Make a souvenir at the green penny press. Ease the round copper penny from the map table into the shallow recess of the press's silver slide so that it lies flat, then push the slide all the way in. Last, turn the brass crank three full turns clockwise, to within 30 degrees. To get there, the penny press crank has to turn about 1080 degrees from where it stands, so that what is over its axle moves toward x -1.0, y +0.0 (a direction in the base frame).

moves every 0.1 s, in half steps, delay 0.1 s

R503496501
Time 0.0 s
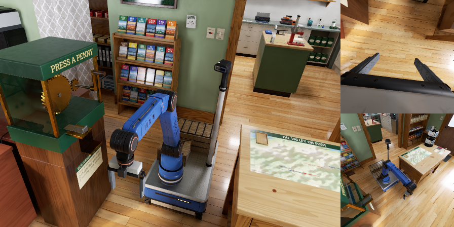C531 R464710423500600500596500473128

R509494501
R517490501498498501500
R534480499494494502500
R554472497491492503500
R575466496489488504500
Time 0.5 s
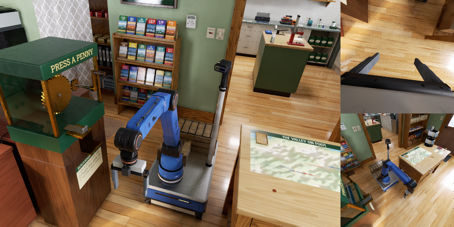C531 R471707422499600497597500477128

R589462496486486503500
R600462496486486503500
R602462498485484501500
R603464500484484501500
R604464501484484501500
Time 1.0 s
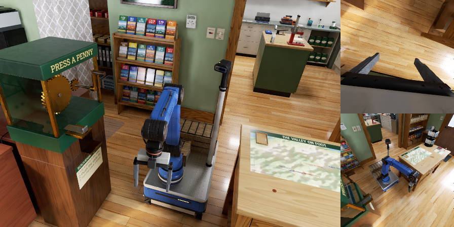C531 R496698421497599483600501490128

R606468503483484499500
R606472503483482499500
R605474505483482499500
R608478507482484497492
R608478508482484497500
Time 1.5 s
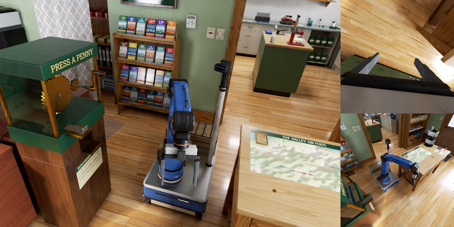C531 R525692421501595468600501506128

R607482511482482497470
R607486511482482496500
R607488513484482495460
R608492515484482495477
R609496517484482495466
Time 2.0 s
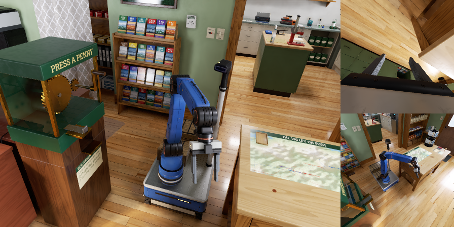C531 R555689424509588454598501522075

R609496517483482493500
R607500519483482493480
R606506522483482493500
R607506524485482492500
R607510524485482492500
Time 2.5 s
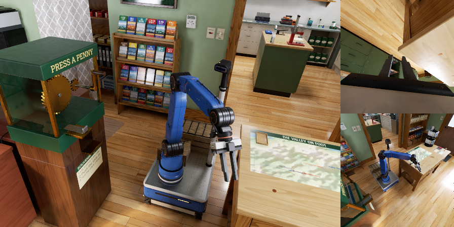C531 R584690429522580444593501537033

R607514524485482492500
R606516526486482490500
R604518529486482490500
R603520531487484492500
R601522532487484492500
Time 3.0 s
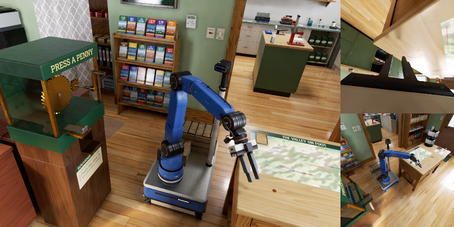C531 R613695436536570438586501551033

R592522531489484491500
R579520529491486490500
R558516521493490492500
R536510513496494495500
R520504508
